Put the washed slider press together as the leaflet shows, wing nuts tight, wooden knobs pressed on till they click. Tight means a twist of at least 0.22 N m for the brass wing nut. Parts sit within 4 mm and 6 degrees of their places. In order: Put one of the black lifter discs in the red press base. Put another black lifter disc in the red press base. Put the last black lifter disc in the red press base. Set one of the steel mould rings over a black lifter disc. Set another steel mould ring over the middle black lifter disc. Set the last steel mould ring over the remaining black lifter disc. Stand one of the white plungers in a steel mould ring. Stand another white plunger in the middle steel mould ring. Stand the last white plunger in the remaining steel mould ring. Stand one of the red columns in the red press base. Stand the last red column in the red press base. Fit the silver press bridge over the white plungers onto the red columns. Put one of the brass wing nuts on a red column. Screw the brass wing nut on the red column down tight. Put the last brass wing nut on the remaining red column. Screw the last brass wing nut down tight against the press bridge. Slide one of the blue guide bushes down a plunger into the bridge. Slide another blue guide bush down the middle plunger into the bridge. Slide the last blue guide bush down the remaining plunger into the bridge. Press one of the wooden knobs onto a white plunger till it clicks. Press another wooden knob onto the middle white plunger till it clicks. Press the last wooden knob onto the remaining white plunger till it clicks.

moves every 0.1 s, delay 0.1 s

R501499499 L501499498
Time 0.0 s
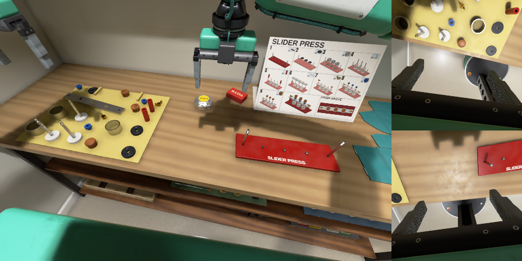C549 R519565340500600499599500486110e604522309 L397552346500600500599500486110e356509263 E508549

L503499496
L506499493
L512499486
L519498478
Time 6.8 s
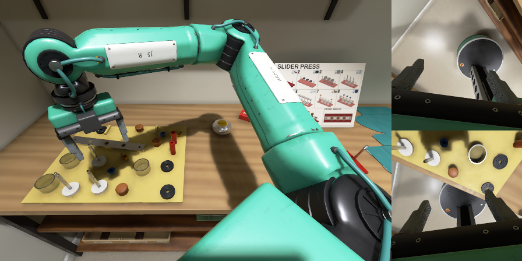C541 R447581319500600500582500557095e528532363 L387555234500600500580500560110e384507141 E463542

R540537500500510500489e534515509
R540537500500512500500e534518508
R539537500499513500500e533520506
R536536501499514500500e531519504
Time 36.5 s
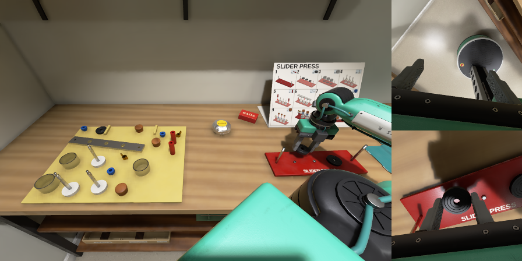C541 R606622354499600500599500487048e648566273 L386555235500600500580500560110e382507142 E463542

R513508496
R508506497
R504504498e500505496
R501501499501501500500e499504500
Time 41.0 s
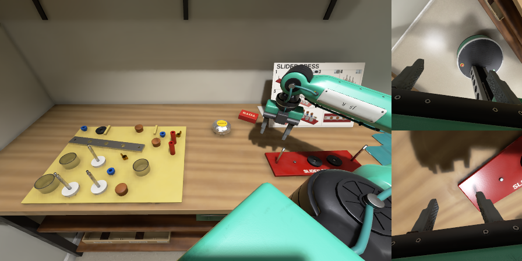C541 R572608362500600500588500453067e643564301 L386555235500600500580500560110e382507142 E463542

R451491515500513501500
R451493514500513501500
R452495514501512501500
R451496514501511501500
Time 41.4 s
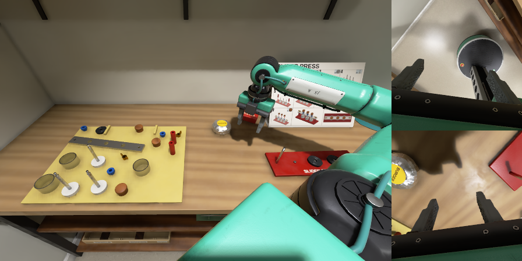C541 R550605369501600499577499437067e632562324 L386555235500600500580500560110e383507142 E463542

R453497514500509500500
R457499513500507500500
R466500510501505501500
R478500505501503501500
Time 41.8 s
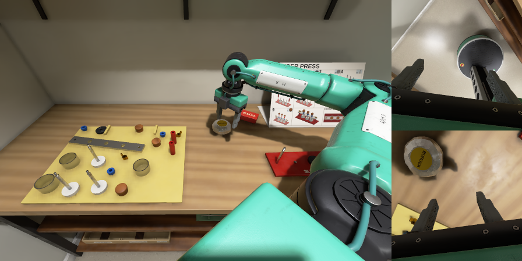C541 R531604375501600500569499427067e618560342 L386555234500600500580500560110e383507141 E463542

R489499502
R496499500
R500499499500500500500
hold
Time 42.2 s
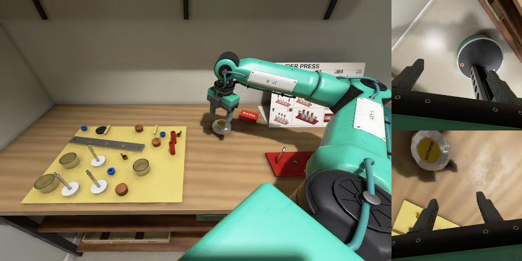C541 R526604377500600500567500426067e612560347 L386555234500600500580500560110e383507141 E463542

hold
B502503500
B508511500
R499499499 B517523500
B525534501
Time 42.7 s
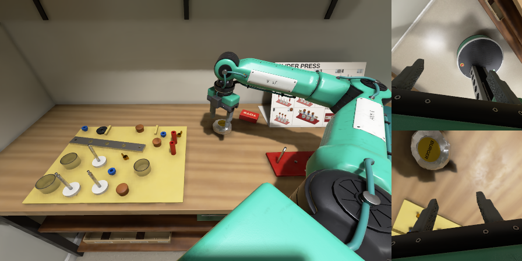C541 R526604377500600500567500426067e611561347 L386554234499600500580501560110e381507142 E463542

B530541501
B533545501
B533546500
B531543500
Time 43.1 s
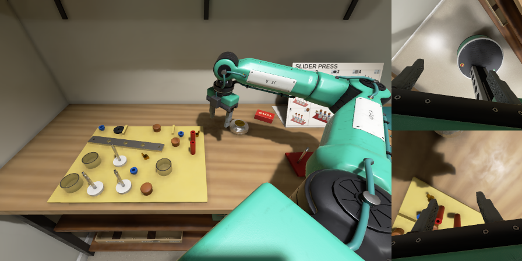C541 R526604377501600500567500426067e612560347 L386555234500600500580500561110e383508142 E463542

B526536501
B520527501
B511516500
R504500500
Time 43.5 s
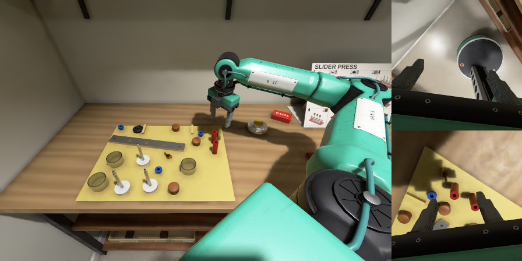C541 R527604377501600500567499426067e614560346 L387555234500600500580500560110e384507141 E463542

hold
hold
hold
hold
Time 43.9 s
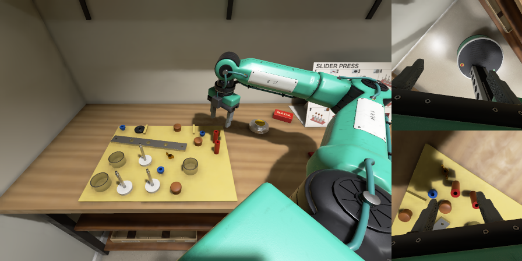C541 R526604377500600500567500426067e612561346 L387554234500600500580500560110e382507141 E463542

hold
hold
hold
hold
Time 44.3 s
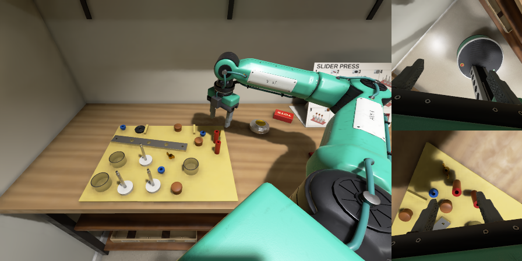C541 R526604377500600500567500426067e613560347 L386555234500600500580500560110e383507142 E463542

hold
R494498500500501500500
R486498501500502500500
R474497504500503500500
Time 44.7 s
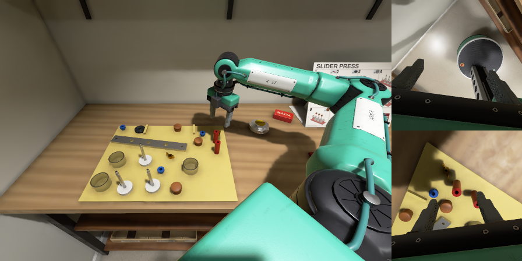C541 R525604377500600500567500426067e611560347 L386555234500600500580500560110e383507142 E463542

R463496506500506500500
R455496507500508500500
R450497508500510500500
R448498509501511501500
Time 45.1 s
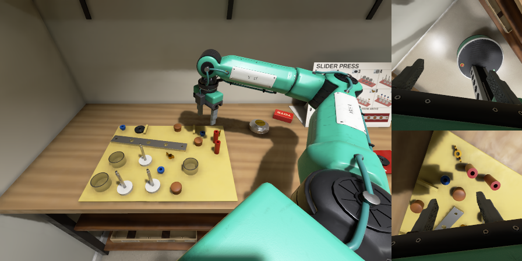C541 R510603380501600499560499420067e598560356 L386555234500600500580500560110e383507142 E463542

R449500508501512501500e451496520
R450502508500513500500
R449504509500514500500
R449507509501514501500
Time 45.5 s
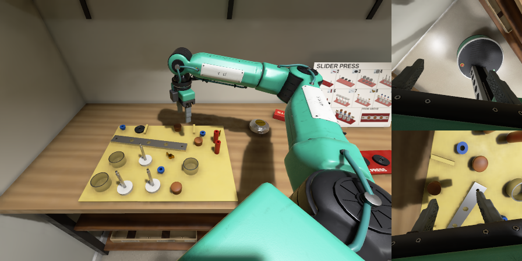C541 R488603384501600499545499410067e577559366 L387555234500600500580500560110e383507141 E463542

R450508508501513501500
R451509508501513501500
R451511509501513501500
R451513509500511500500
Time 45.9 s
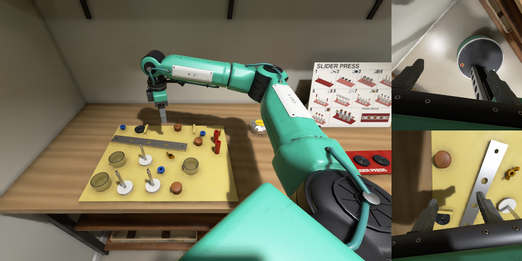C541 R465607388501600500525499403067e555560370 L387555234500600500580500560110e383507141 E463542

R452515509500510500500
R456516508501509501500
R462515507501507501500
R472515506501505501500
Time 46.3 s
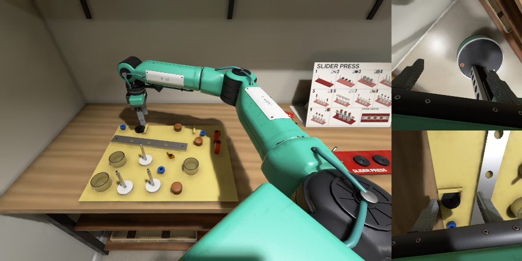C541 R444613392501600499509499400067e533563368 L387555234500600500580500560110e384507141 E463542

R481515504501503501500
R490511503
R496505502
R499502500
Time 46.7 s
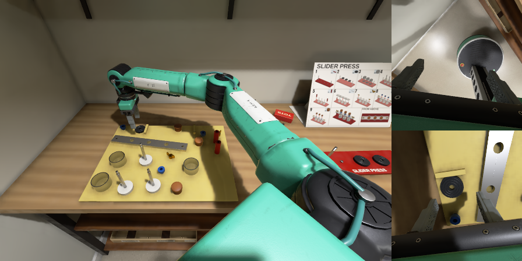C541 R434620394501600500504500400067e522565366 L387555234500600500580500560110e384507141 E463542

hold
hold
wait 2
R502499500
R503499500
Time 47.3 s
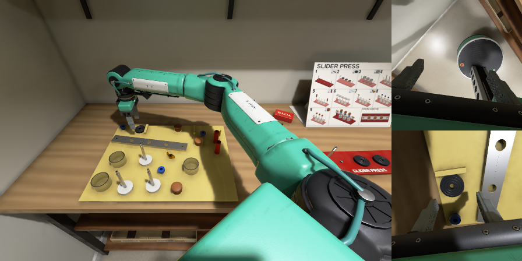C541 R433620394500600500504500400067e522566366 L387555234500600500580500560110e384507141 E463542

hold
hold
hold
R502501501500502500500
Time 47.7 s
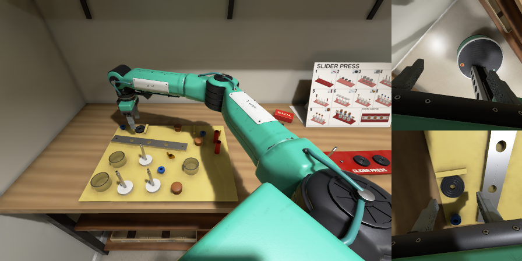C541 R434620395500600500504500400067e522566366 L387555234500600500580500560110e384507141 E463542

R504504502500505500500
R506511503500508500500
R507518504500509500500
R506520503500507500500
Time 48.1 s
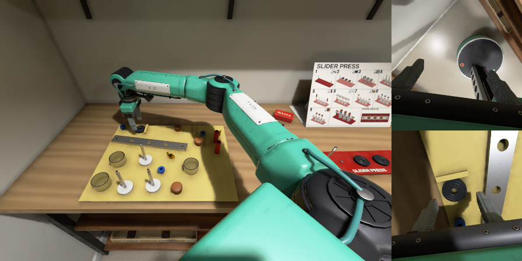C541 R435624396500600500495500400067e523567366 L387555234500600500580500560110e384507141 E463542

R503518502500504500500
R502513501
R502507499
hold
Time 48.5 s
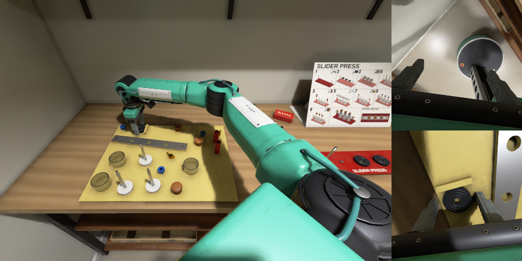C541 R436631397501600500490500400067e523571366 L387555234500600500580500560110e384507141 E463542

hold
R501499500500500500471
hold
hold
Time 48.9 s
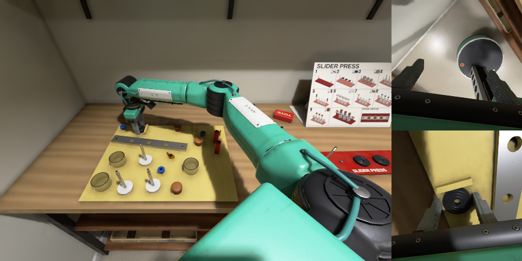C541 R436632397501600500490500400049e523571366 L387555234500600500580500560110e384507141 E463542

hold
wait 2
R501493499
R501485499
R504474500
